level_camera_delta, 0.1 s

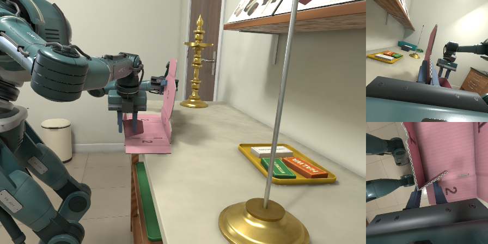R -161 258 867, -5 97 25, 98 0 18, 30. L -51 135 1075, 19 -17 -97, -98 -10 -17, 2. Base. Camera 1096, 1 25 97, 100 -6 0

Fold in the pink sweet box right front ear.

R504501481500500500500 L501514497502499503498 B500500500
